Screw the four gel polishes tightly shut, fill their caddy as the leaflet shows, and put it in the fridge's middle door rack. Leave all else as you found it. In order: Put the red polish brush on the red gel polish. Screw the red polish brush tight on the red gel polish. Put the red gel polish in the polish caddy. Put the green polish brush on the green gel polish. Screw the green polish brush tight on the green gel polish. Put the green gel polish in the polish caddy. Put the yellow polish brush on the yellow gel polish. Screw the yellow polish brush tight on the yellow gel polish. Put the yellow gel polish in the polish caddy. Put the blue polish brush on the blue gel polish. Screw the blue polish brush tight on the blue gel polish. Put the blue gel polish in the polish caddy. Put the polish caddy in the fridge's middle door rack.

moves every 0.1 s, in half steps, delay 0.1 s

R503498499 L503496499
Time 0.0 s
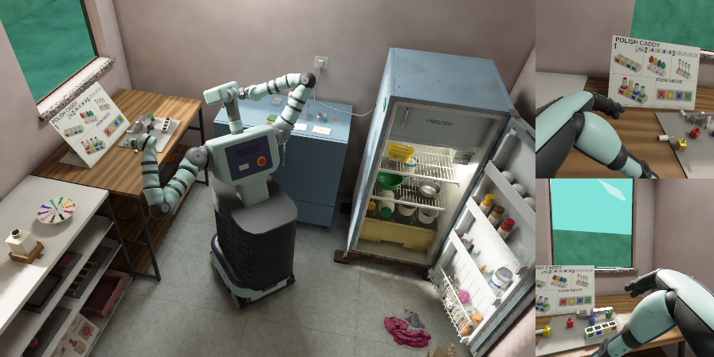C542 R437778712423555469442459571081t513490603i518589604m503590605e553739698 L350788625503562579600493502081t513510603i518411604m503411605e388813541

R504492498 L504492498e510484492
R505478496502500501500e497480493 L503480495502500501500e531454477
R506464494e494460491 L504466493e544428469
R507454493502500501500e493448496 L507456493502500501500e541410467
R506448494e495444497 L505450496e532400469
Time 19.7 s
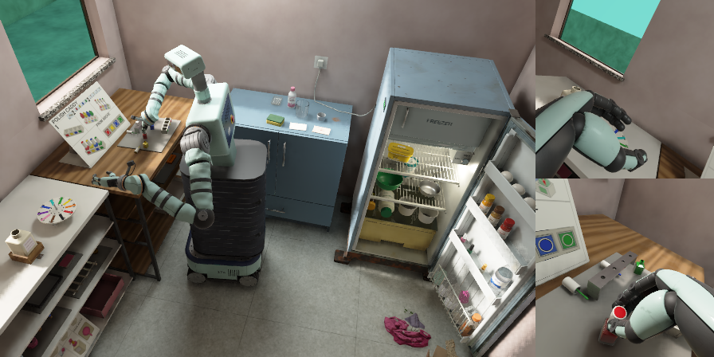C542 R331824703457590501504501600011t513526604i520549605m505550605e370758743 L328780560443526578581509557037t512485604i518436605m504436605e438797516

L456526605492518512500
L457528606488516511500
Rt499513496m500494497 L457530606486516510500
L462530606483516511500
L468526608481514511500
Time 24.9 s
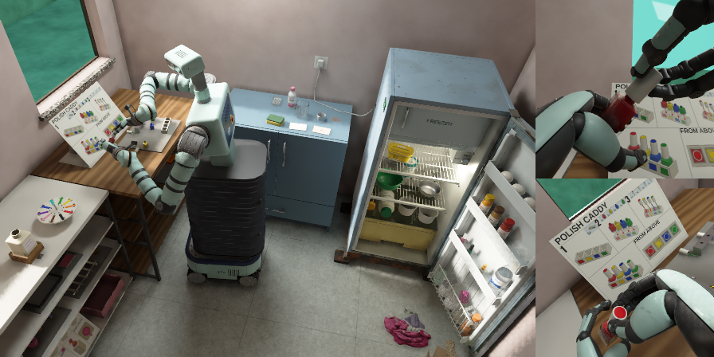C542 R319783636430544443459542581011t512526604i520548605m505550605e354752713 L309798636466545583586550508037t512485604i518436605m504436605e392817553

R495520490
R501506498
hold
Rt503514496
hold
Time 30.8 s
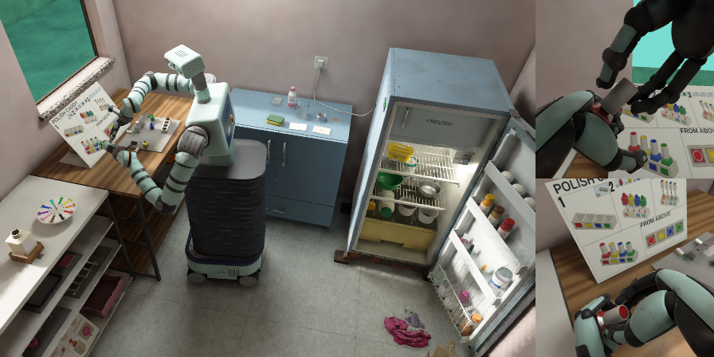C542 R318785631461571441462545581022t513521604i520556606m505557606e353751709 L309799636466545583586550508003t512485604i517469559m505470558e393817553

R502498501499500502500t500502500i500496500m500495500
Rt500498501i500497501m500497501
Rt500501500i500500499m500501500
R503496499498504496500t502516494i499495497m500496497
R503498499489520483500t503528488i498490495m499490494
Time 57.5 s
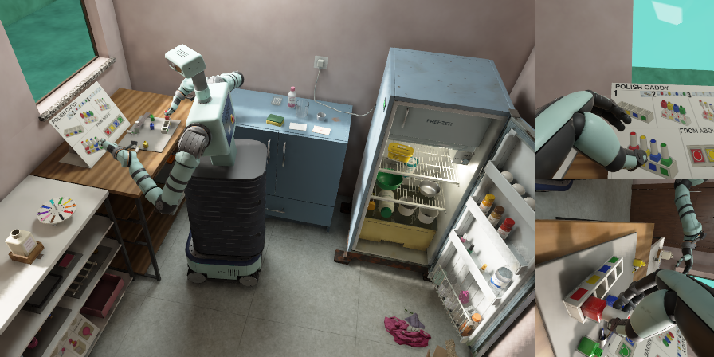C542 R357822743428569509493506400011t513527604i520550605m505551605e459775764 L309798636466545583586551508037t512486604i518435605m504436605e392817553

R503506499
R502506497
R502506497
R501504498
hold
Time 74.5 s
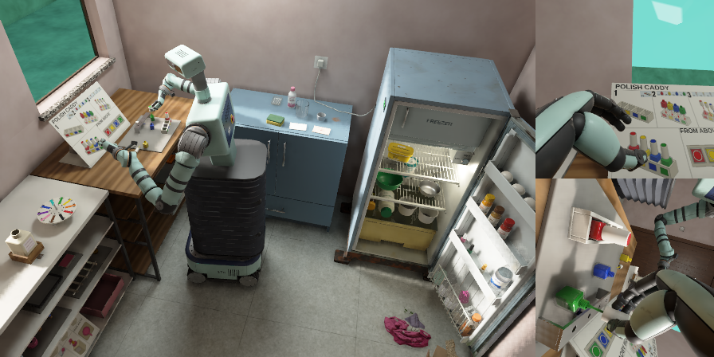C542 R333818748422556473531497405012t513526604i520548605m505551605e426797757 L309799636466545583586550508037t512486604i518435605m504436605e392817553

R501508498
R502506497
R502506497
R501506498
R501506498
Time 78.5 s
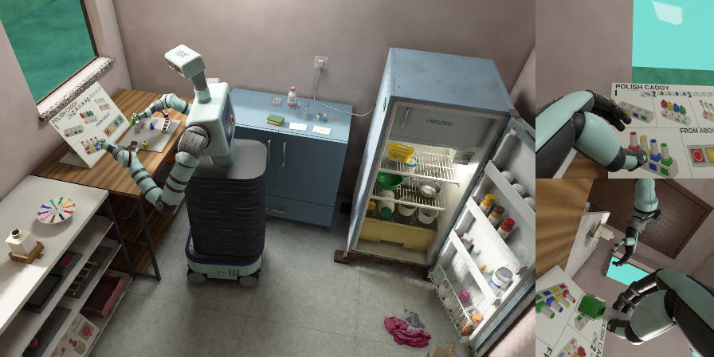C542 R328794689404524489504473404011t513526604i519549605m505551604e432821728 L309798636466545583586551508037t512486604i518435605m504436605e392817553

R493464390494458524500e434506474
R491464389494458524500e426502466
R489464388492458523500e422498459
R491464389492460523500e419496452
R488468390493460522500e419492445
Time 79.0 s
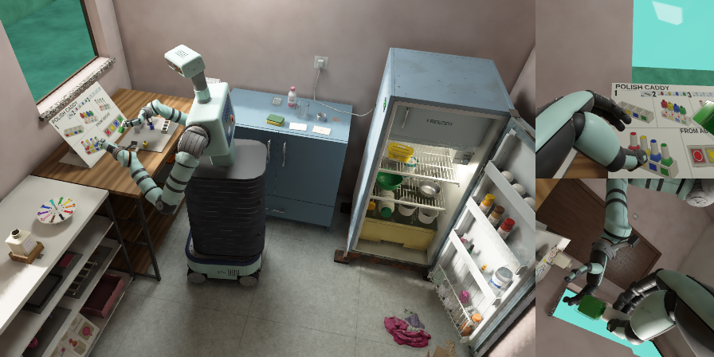C542 R325784657413501451547472416011t513526604i519549605m505551604e414822720 L309798636466545583586551508037t512486604i518435605m504436605e393817553

R486476393494464520500e423486443
R482504417496476514500e446484462
R481532445e471492479
R482536465e484496487
R486530474502500501500e486494496
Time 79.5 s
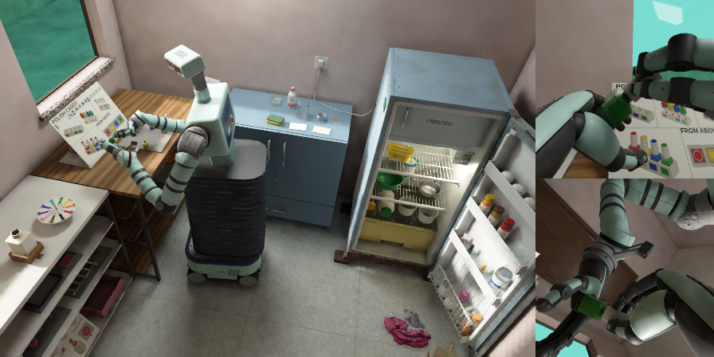C542 R320785634426488434567476430011t513526604i519549605m505551604e398820708 L309799636466545583586550508037t512486604i518435605m504436605e393817553

R492516487e491494499
R499504497e496498499
Re497498501
hold
R503496499500502500500
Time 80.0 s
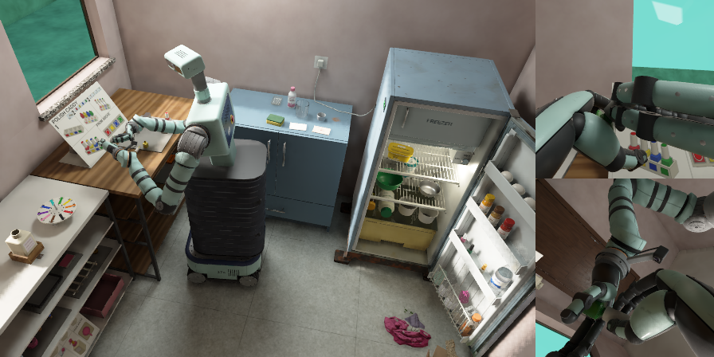C542 R318788631426489434567477429011t513526604i519549605m505551604e397819708 L309798636466545583586551508037t512486604i518435605m504436605e393817553

R504496498502508504500
R505494496506514509500
R506496494510518511500
R507496493510522511500e513506506
R505492492508520510500e506500513
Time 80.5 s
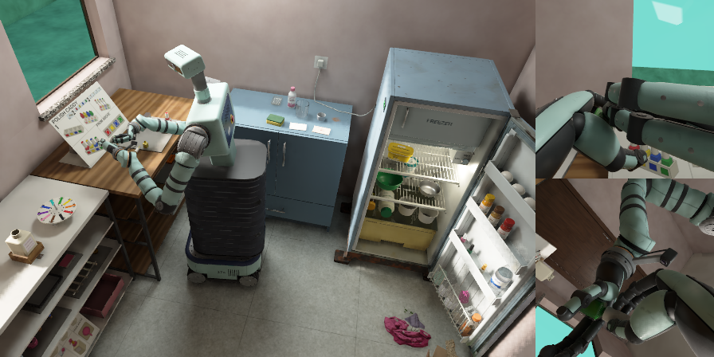C542 R319788630420487442559485421011t513526604i519549605m505551604e399820707 L309799636466545583586550508037t512486604i518435605m504436605e393817553

R504492493506512506500e500498512
R504494498502506504500e498498506
hold
hold
hold
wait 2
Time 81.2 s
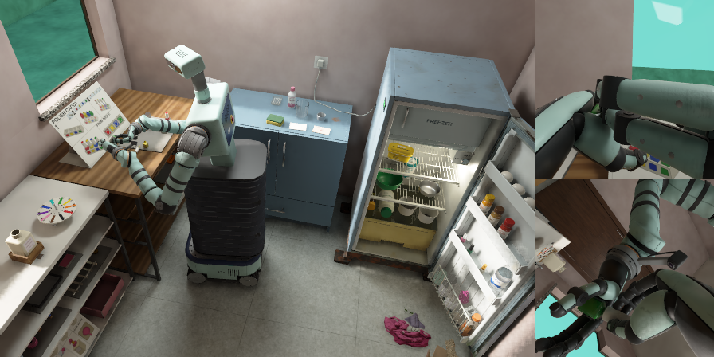C542 R319787630415485449553490416011t513526604i519549605m505551605e400820709 L309798636466545583586550508037t512486604i518435605m504436605e393817553

R503498502
Rt500513496i499494498m500495498
hold
hold
Li500504500m500504500
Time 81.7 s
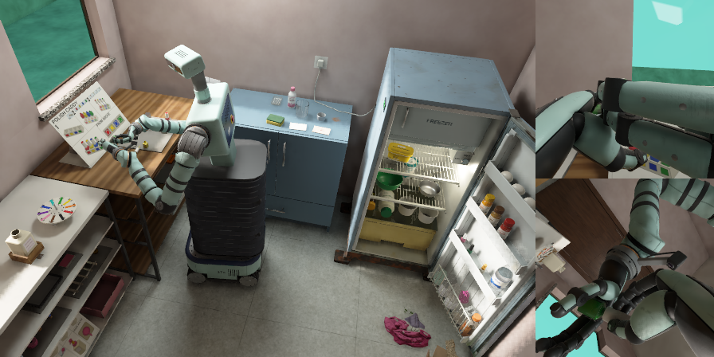C542 R319787630415485449553490416011t512526604i519549605m506551605e400820710 L309799636466545583586550508037t512486604i518435605m504436605e393817553

Li501508501m499508502
Li500517496m500516494
Li500517495m501516493
Li499516494m501515492
Li499515492m501514491
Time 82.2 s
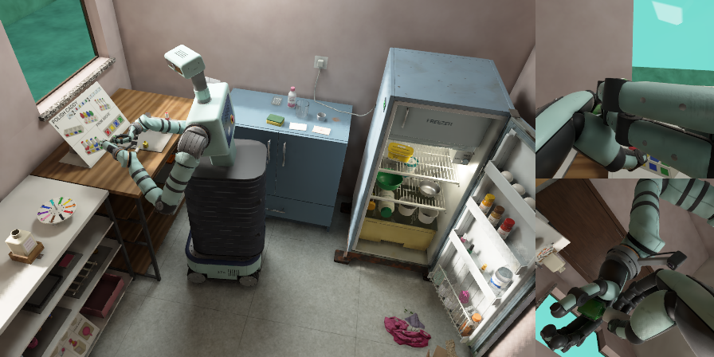C542 R319787630415485449553490416011t512526604i519549605m506551605e400820710 L309799636466545583586550508020t512486604i518453602m504453600e393817553

Li498514491m500513490
Li498512491m501512489
Li498508492m500510488
Li500505493m500509487
Li500503494m500507488
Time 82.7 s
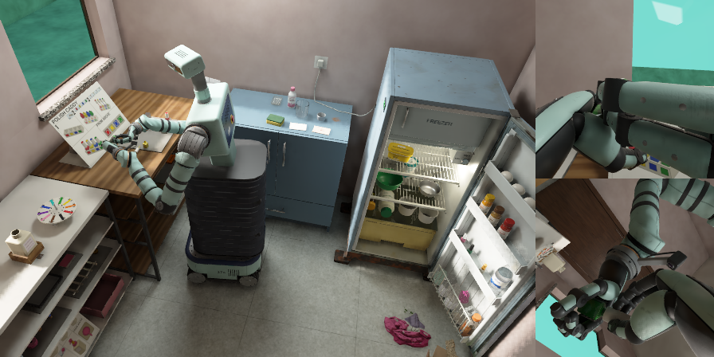C542 R319787630415485449553490416011t512526604i519549605m506551605e400820710 L309799636466545583586550508001t512485604i516472589m505472583e393817553

Rt502513496 Li500502494m500504490
Li500502494m500501492
Li500501495m500499494
Li500501495m500499495
Li500500495m500498495
Li500500495m500498495
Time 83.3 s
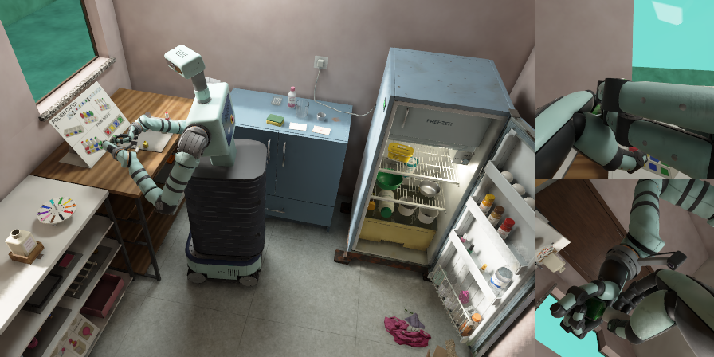C542 R319787630415485449553490416011t513526604i519549605m506551605e400820710 L309799636466545583586550508000t512486604i516475578m505476567e393817553

Li500500495m500498495
Li500499495m500497495
Li500499495m500497496
Li500499495m500497496
Li500499495m500497496
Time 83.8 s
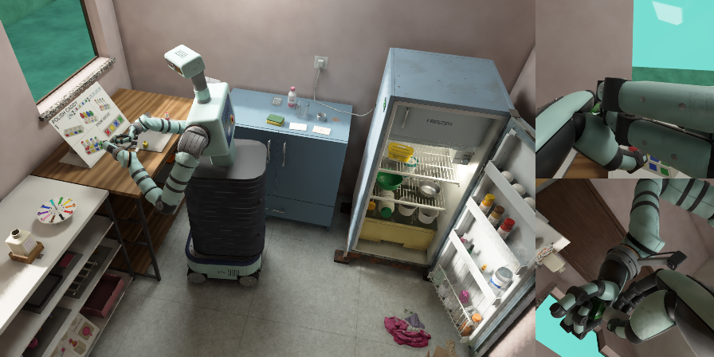C542 R319787630416485449553490416011t513526604i519549605m506551605e400820709 L309799636466544583586551508000t512486604i516474569m504472560e393817553

Li500499495m500497495
Li500498495
Li500498496m501497495
Li500498496
Li501497496
Rt501511497i499494498
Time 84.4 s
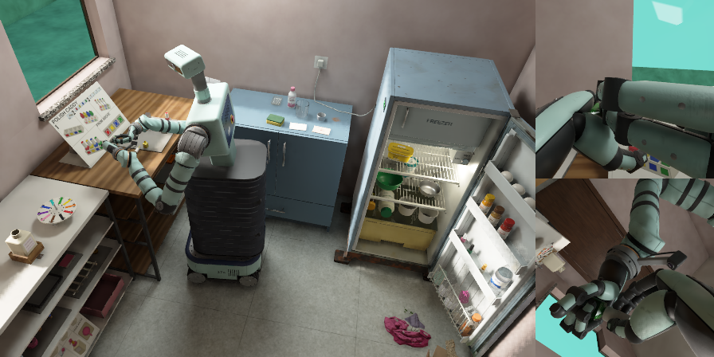C542 R319787630416485449553490416011t513526604i519549605m506551605e400820709 L309799636466544583586551508002t512486604i516472561m505471559e393817553

R502496501t500505499i500497499m500498499
Rt500499500i500501500m500501500
R503496502t500499500
Rt500498500i500502500m500502500
R497494505508474491500t500498500i500502500m500502500
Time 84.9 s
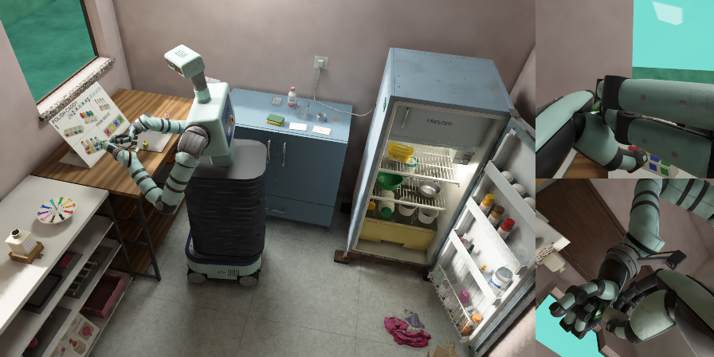C542 R319787630416485449553490416014t513525604i520551605m506552605e400820710 L309799636466544583586551508002t512485604i517470560m505471559e393817553

R486490510519438481500t500496500i500504500m500504500
R484484513539430485500t500494500i500509500m500507500
R489482510562438497500m500506500
R495484504577448507500m500504500
R497482501583456516500t499499500
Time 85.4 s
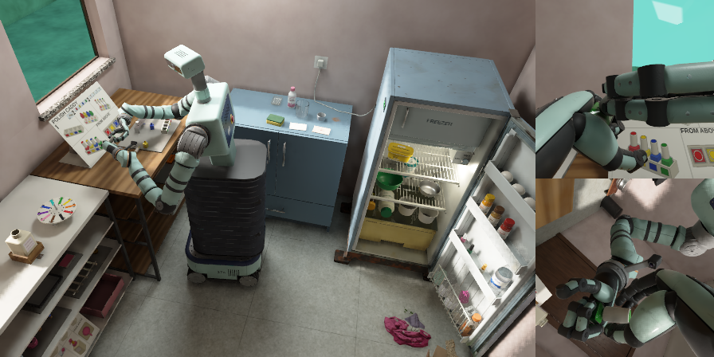C542 R318786631447513416585504447027t513519604i520559605m506559605e376799720 L308799636466545583586550508002t512485604i517470560m505471559e393817553

R498484499586462522500
R498486499584466528500
R499488497579468537500
R503490495571466544500
R504492498560454551500
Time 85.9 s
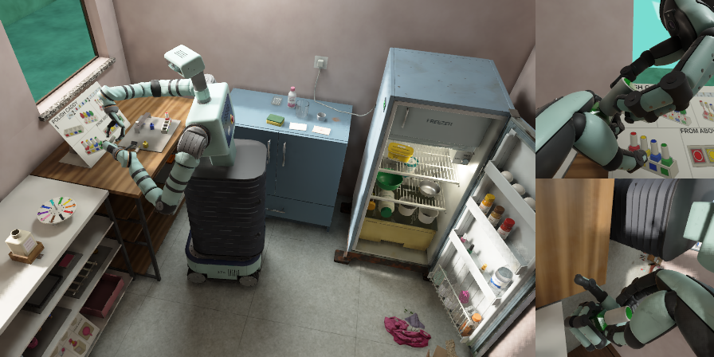C542 R317785631465565433588548501030t512518604i520561605m506561605e355762713 L309799636466544583586551508002t512485604i517470560m505471559e393817553

R504494501546442554500
R504496501537434553500
R504496501537432550500
R503496499536432552500
R503498499534432551500
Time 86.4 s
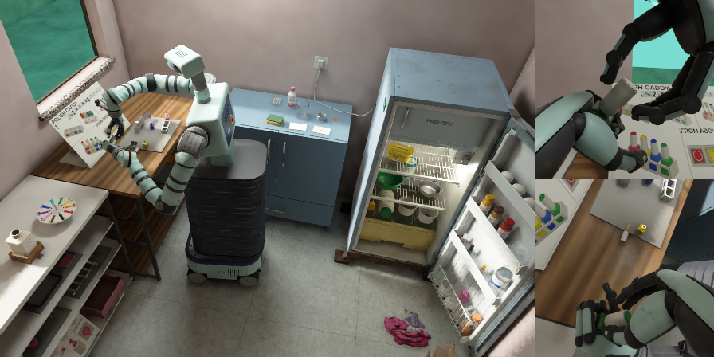C542 R317785631462574444536567565030t512518604i520561605m506561605e352751705 L309799636466544583586551508002t512485604i517470560m505471559e393817553

R504498501534432551500
R504496501534434551500
R504498501524454537500
hold
R502498501501498503500
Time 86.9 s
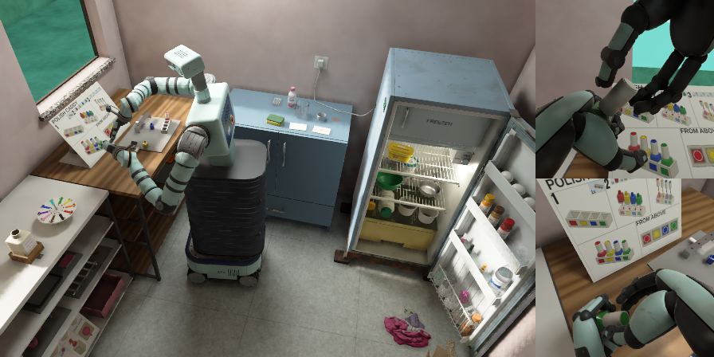C542 R318785631462574444463543582030t512518604i520561605m506561605e353757706 L309799636466544583586551508002t512485604i517470560m505471559e393817553

hold
Ri500499500m500499500
R507498500498510511500t500506500i500493500m500494500
R512502496494520524500t500509500i500491500m500491500
R510502495492516523500t501509499i500496499m499496499
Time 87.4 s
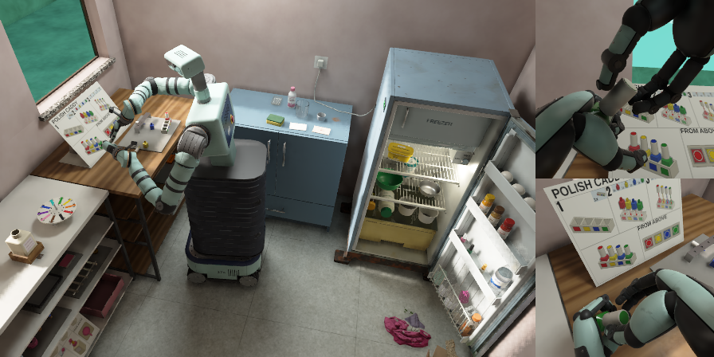C542 R318785631455570445464541583024t512521604i520557605m506557605e353757706 L308799636466544583586550508002t512485604i517470560m505471559e393817553

R507498497t500500501i500498500m500498500
Rt500498500i500498500m500498500
Rt501511497i499493499m500494499
Rt503524491i498487496m499488495
R503496502500502500500t504530486i498484494m499486493
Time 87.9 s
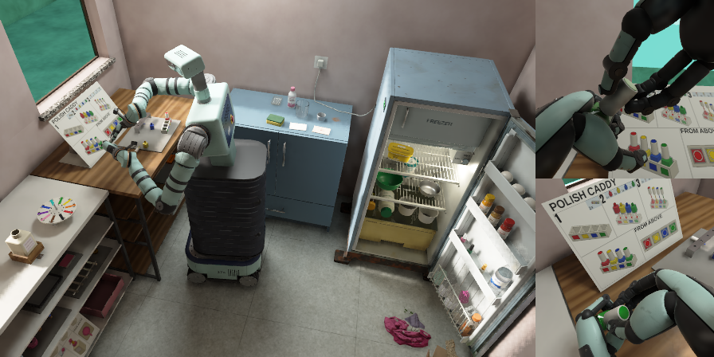C542 R318785630447565446464541584012t513527604i519551605m505551605e353757705 L308799636466544583586550508002t512485604i517470560m505471559e393817553

R503496502490514489500i498484493
R502498501476530475500t503528486i497484493m499486493
R502498501469540468500t503527487
R503498502465544465500t504525488i497486494
R503496502464544464500t504523490i499486495m501489495
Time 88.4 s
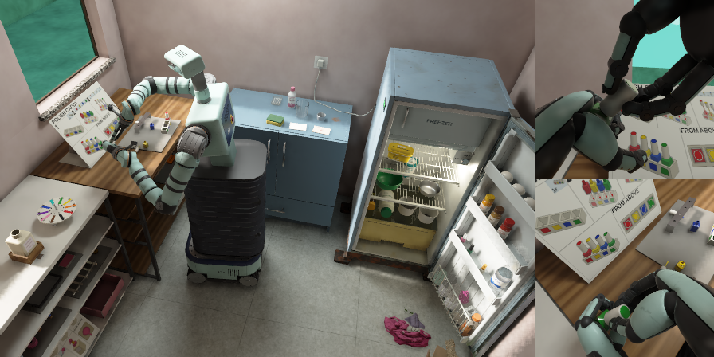C542 R318785630446566447495560580009t512528603i518551605m503549604e352755704 L309799636466545583586551508002t512485604i517470560m505471558e393817553

R503496502464542464500t503521491i499487495m501491496
R503498502464542464500t503520492i498488495m501492496e503516509
R502498501464544464500t502518493i498489496m500492496
R502498501465544465500t502516494i498490496m501493497
R503498502465542465500t502515495i498491497m501494498
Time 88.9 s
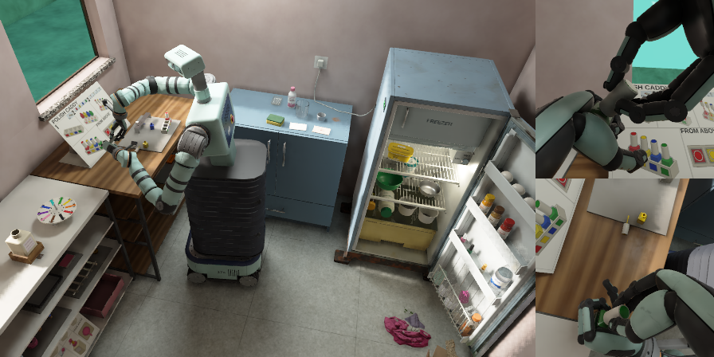C542 R318785630446566447547576546009t512528604i520550605m504549604e353756707 L309799636466545583586551508002t512485604i517470560m505471558e393817553

R503498502464542464500
R501498503464544464500
R501498503465544465500t503515495i499492497m499494497
R503498502465542465500i499493497
R503498502464542464500
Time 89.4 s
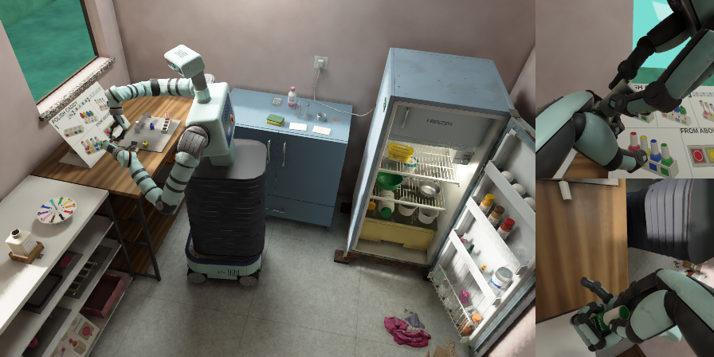C542 R318785630447566447580560494010t511527604i520550605m505550605e355762712 L308799636466544583586551508002t512485604i517470560m505471558e393817553

R502498501464544464500t504516494i498492497
R503498502464544467500t504518493i498491496m500493496
R504500501464542467500t505520492i498490496m500492496
R504500501464542464500t505521492i498489496m500491496
R503498502464544464500t505522491i498488495m500490495
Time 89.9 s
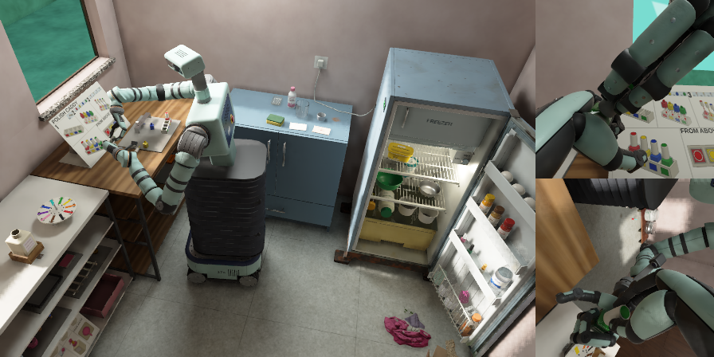C542 R319786630447566447581520444010t512528603i520550605m505550604e360774719 L309799636466545583586551508002t512485604i517470560m505471558e393817553

R504498501464544467500e532558516
R503498499464544467500t505521492i498488496
R503498499464544464500t505520492i498489496m500491495
R504498501464542464500t504519493m499491496
R504500501464542467500t504517494i498490496m499492496
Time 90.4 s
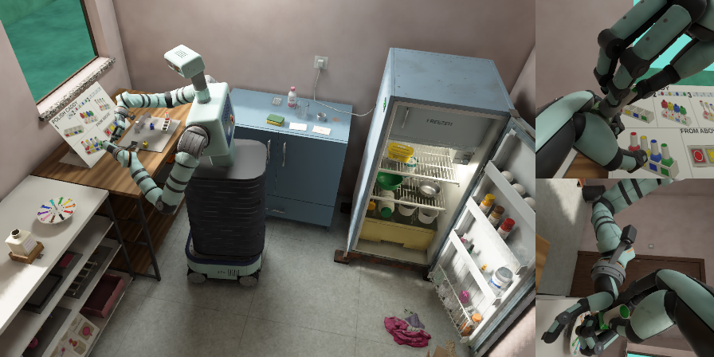C542 R318785630447566447548471417010t512528604i520550605m506550605e369788724 L309799636466544583586551508002t512485604i517470560m505471558e393817553

R504500501466544468500t504516494
R506498499475530476500
R506496499489512491500t504515495m500493497
Rt504516494m500492496
R503498499
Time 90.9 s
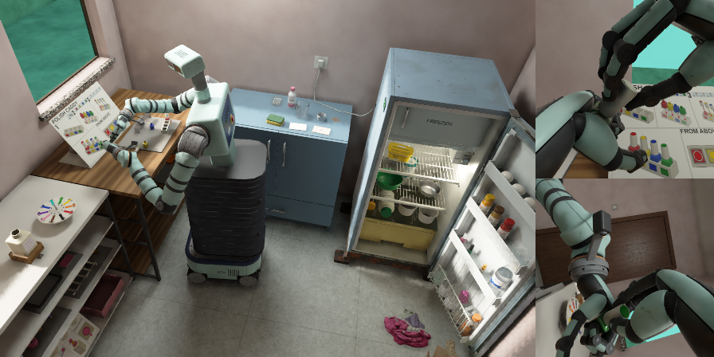C542 R319786630448566446517446417010t512528604i520550605m504550605e376797725 L309798636466544583586551508002t512485604i517470560m505471558e393817553

Rt504515495i498490497m500493497
Rt502507498i499496499m500497499
R504496501t500499500i500500499m500501500
Rt500499500i500501500
Rt500498500i500502500m500502500
R503498499517478518500t500498500i500502500m500502500e482480498
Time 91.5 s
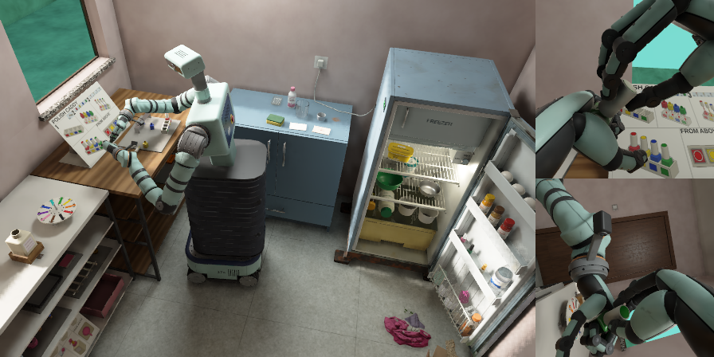C542 R319786630447566446517447417013t512526604i520552605m504552605e377797725 L309799636466544583586551508002t512485604i517470560m505471558e393817553

R502498501542448542500t500496500i500503500m500504500
R502498501555434555500t501495500i500506500m500507500
R500496500557430559500t501495500m501507500
R503494499558428557500i500504500m501504500
R503494499558428557500t500498501
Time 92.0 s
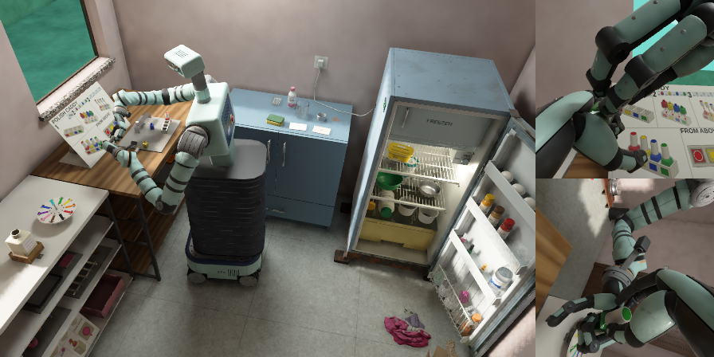C542 R318786630446565446572502430026t512520604i520558605m505559605e366783723 L308799636466545583586551508002t512485604i517470560m505471558e393817553

R503494499558430557500
R503496499558432557500
R502496501558432557500
R502496501558430557500
R502496501558430557500
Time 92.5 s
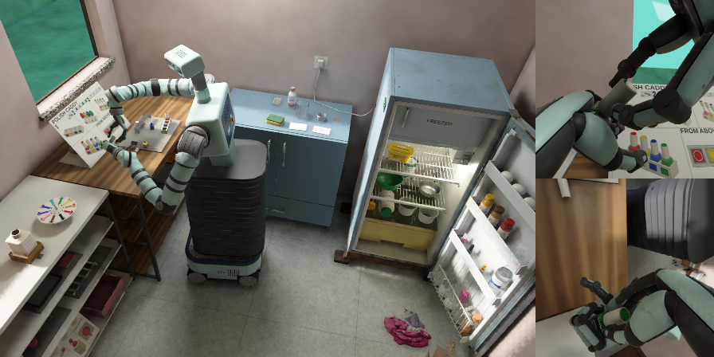C542 R318786630447565446574566507028t512519605i520560605m505560605e355763713 L309799636466544583586551508002t512485604i517470560m505471558e393817553

R503496499558432557500
R503496499557432559500
R503496499557432559500e496496476
R503498499557430559500
R503498499556432558500
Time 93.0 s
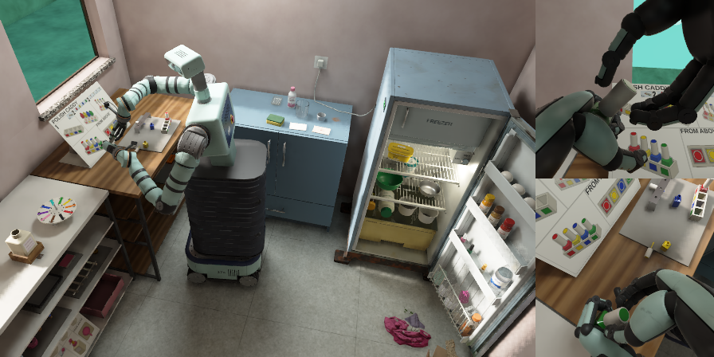C542 R318785630447566446503565576028t512519605i520560605m505560605e353754705 L309798636466544583586551508002t512485604i517470560m505471558e393817553

R504496501539454540500
R504496501515482517500
hold
hold
R503496499502502497500t501503500i500499500m500499500
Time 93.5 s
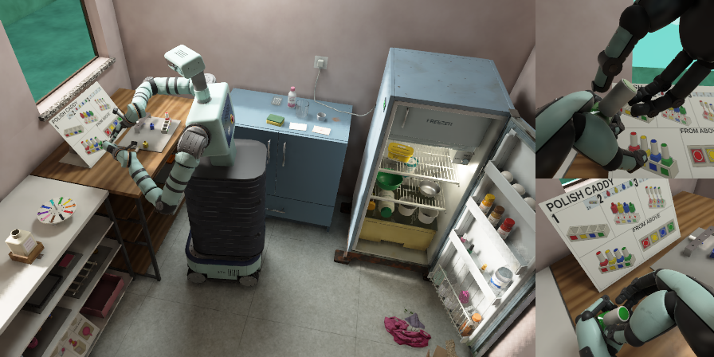C542 R318785630446565447466542585028t512519605i520560605m505560605e353756705 L309799636466544583586550508002t512485604i517470560m505471558e393817553

R503494499503502495500t501507500i500495500m500494500
Rm500490500
R504496501t500506500i500495500m500495500
R504496501t500505500i500495500m500495500
Rt500505498i500497499m500498499
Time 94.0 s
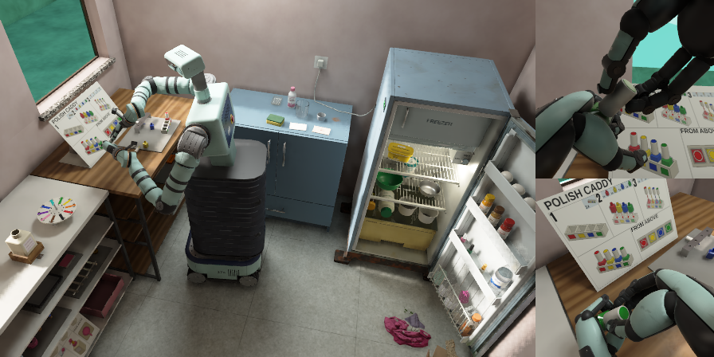C542 R318785630447567448468541585015t513526605i520554605m505553605e352755704 L309799636466544583586550508002t512485604i517470560m505471558e393817553

Rt501514495i499494498m500492497
R502496501498504496500t502519492i498492497m499490495
R502498501485520486500
R503498502473536475500t501518493i499492497m499489495
R503496502469542468500t501518493i499491497
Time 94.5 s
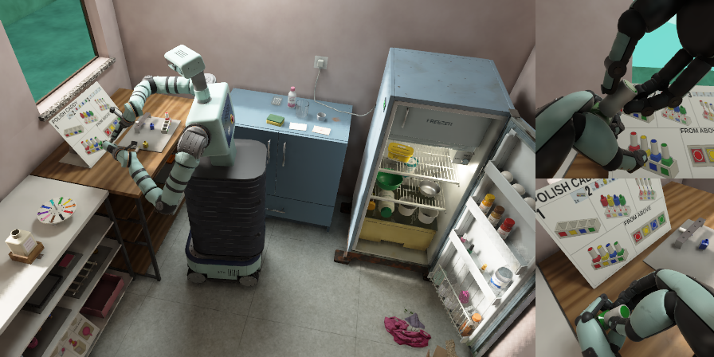C542 R318785630447567448481550585010t514529604i519552605m505551605e352754703 L309799636466545583586551508002t512485604i517470560m505471558e393817553

R503496502465544465500t501519493
R503496502465544465500t501518493i499492498
R503498502465544465500t501521492i498492497m500489495
R503498502464544467500t502522491i498491497m500488495e502518511
R502496504464544467500t502524490i498490496m499487494
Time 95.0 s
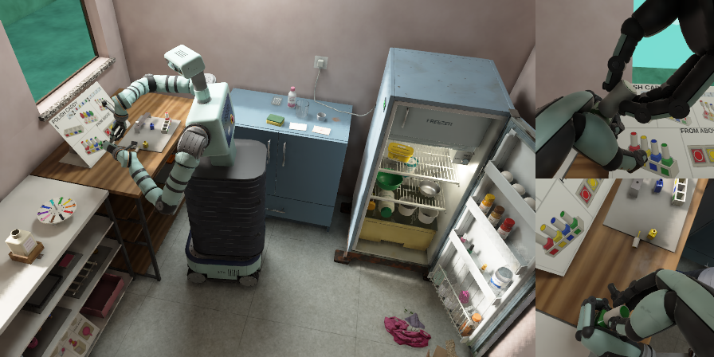C542 R319785630447568449534572561010t513528604i520551605m505551605e352752704 L309799636466545583586551508002t512485604i517470560m505471558e393817553

R501496503465544465500t501522491
R502498501465544465500t501521492i499491497m499488495
R504498501465544465500t501517494i499493498m501490496
R503496502466544468500t500513496i499495499m501493497
R503498502466544468500t500514495m501492496
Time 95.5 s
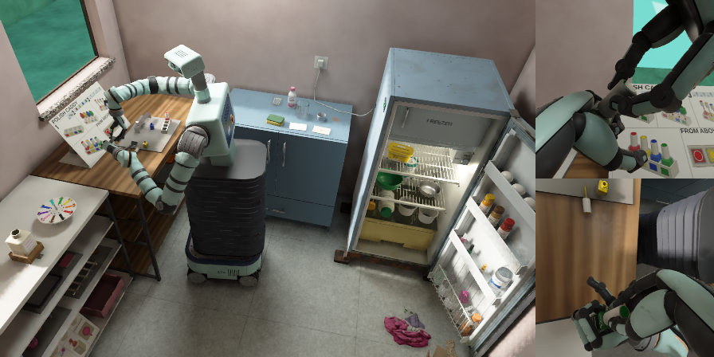C542 R318785630448568449574566512010t513528604i520551605m505550605e354757709 L309799636466544583586551508002t512485604i517470560m505471558e393817553

R503498502465544465500m500492496
R502498501465544465500t501513496m500493497
R502498501464544467500t501512496i499496498m500493497
R504498501464544467500t501511496i499497498m500494497
R504498501466544468500t501511497i499497499
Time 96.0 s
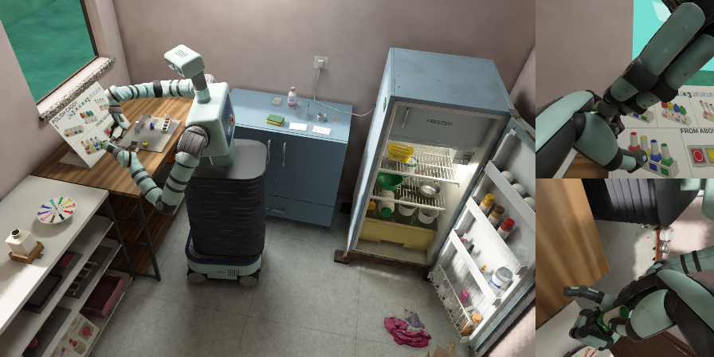C542 R318785630448568449584534458010t512528604i520550605m505551605e357767717 L309799636466544583586551508002t512485604i517470560m505471558e393817553

R503498499466544468500t502512496m499493497
R503498499464544467500t502517494i499494498m499490496
R503498499464542467500t502518494i498493498
R503496499464544467500
R504498501465544465500t502517494
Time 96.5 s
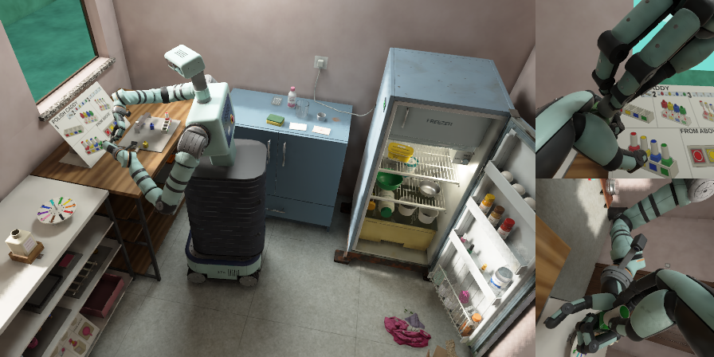C542 R318785630448568449561488422010t513528604i520551605m505551605e364780724 L309798636466544583586551508002t512485604i517470560m505471558e393817553

R504498501464544467500e534554510
R503496499464544467500t502514495i499494498m500492496
R503496499467540469500t502513495i499495498
R503496499480524482500t501512496
R503496499493508496500i499496498m500493497
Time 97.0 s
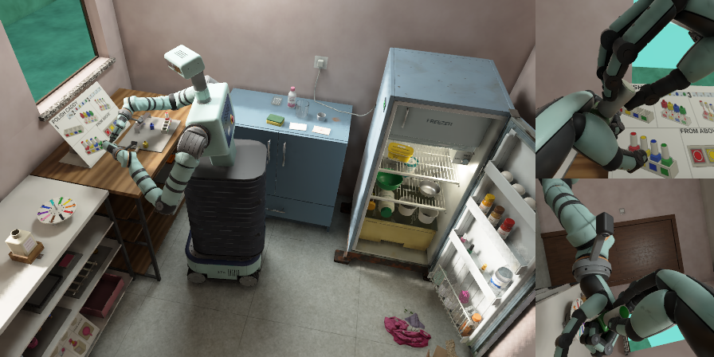C542 R319785630449568448518449416010t513528604i520551605m504550605e374793727 L309798636466545583586551508002t512485604i517470560m505471558e392817553

Rt502515495i499495498m500492496
Rt502517494i499494498m500491496
Rt501513496i499495499m500493497
Rt500504499i500498500m500498499
R504496501t500499500i500501500m500501500
Rt500499500i500502500m500501500
R503496499504496505500t500498500i500502500m500502500
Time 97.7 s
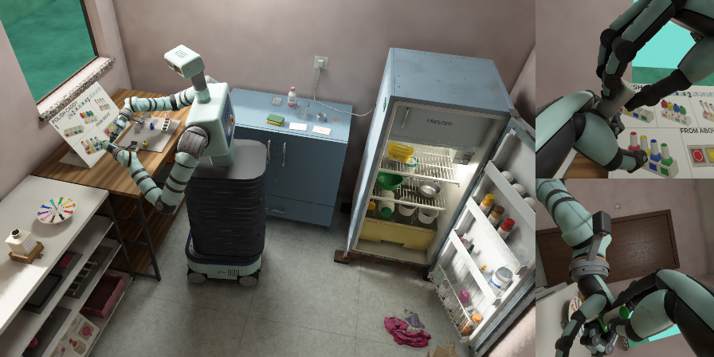C542 R319785630448568448516448416012t513526605i520551605m504551605e375794727 L309798636466545583586550508002t512485604i517470560m505471558e392817553

R503498499525470524500t500498500i500503500m500502500e476466496
R502498501547442545500t500495500i500506500m500506500
R500496500553428554500t500494500m500506500
R501498498556426553500t500496500i500504500m501505500
R503496499558426554500
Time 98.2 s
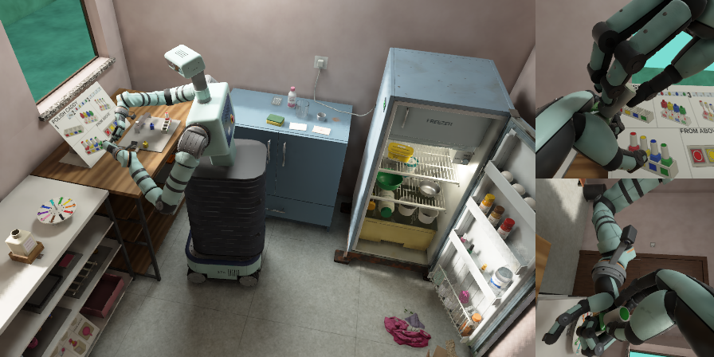C542 R319785630447567448558484420023t512521605i520557605m504557605e366783725 L309799636466545583586551508002t512485604i517470560m505471558e393817553

R502494501558428557500i500501500
R502496501558428557500
R503496499558428554500
R502496501558428554500
R502496501559428555500
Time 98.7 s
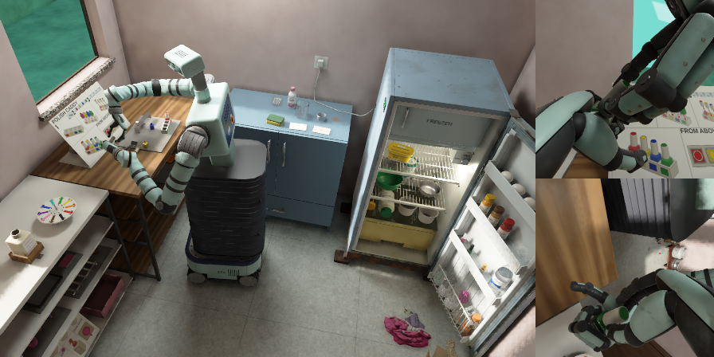C542 R318785630448567448583554487027t512519605i520559605m505559605e355762714 L309799636466544583586551508002t512485604i517470560m505471558e393817553

R502496501558430557500
R503496499557430556500
R503496499557428556500
R503496499557428556500
R503498499556428558500e499514487
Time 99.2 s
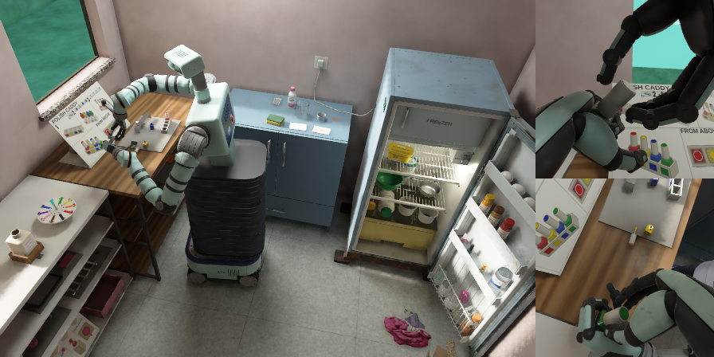C542 R318785630448568448525570567027t512519605i520559605m505559605e352752705 L309799636466544583586551508002t512485604i517470560m505471558e393817553

R504498501552434553500
R504498501531460532500
R503496499510488511500
hold
hold
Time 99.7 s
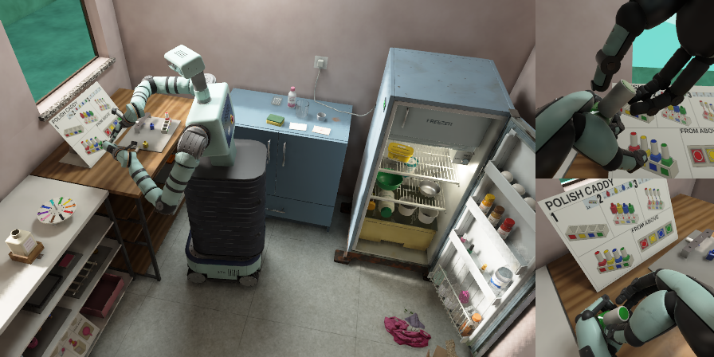C542 R318785630448568448468540586027t512519605i520559605m505559605e352754703 L309798636466544583586551508002t512485604i517470560m505471558e393817553

Rt500504500i500498500m500497500
R503498502500502500500t500509500i500492500m500491500
Rt500505500i500495500m500496500
Rt501510497i500496499m500496498
Rt502520493i499491497m499491496
